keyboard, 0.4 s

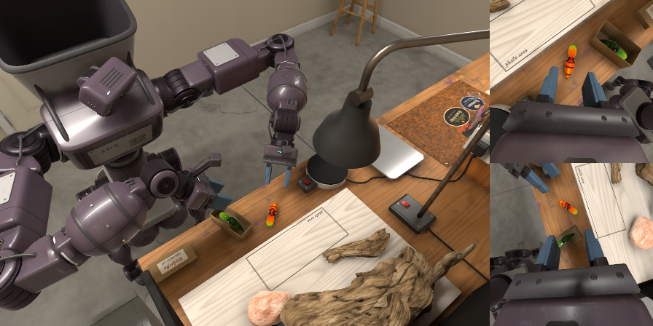R -81 691 465, 69 70 19, 41 -15 -90, 44. L 73 783 577, -15 69 -70, -98 0 22, 42. Camera 882, -2 77 64, 100 3 0

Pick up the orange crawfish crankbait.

R> a1 r16 s5 k2 q9 l3 L> d3 f3 s11 i2 e2 l1
